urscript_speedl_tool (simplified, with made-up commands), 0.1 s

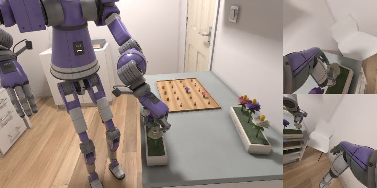R -377 269 485, 0 100 0, 61 0 -79, 96, tips 15 -12 123, 21 106 124, 4 106 125, -13 107 122. L 25 414 497, 0 100 0, -83 0 56, 14, tips 17 -27 107, 17 -67 107, 6 -44 66, -10 -42 59. Base. Camera 542, -3 47 88, 100 6 0

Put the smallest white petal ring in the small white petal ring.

right: speedl(in_tool([0.000, 0.000, 0.000, 0.00, 0.00, 0.00]), a=5)
right: rq_move(0)
right: set_thumb([0.000, 0.000, 0.000])
right: set_index([0.000, 0.000, 0.000])
right: set_middle([0.000, 0.000, 0.000])
right: set_ring([0.000, 0.000, 0.000])
left: speedl(in_tool([0.000, 0.000, 0.000, 0.00, 0.00, 0.00]), a=5)
left: rq_move(220)
left: set_thumb([0.000, 0.015, 0.001])
left: set_index([0.000, -0.015, 0.005])
left: set_middle([0.000, 0.000, 0.000])
left: set_ring([0.000, 0.000, 0.000])
set_base([0.000, 0.000, 0.00])
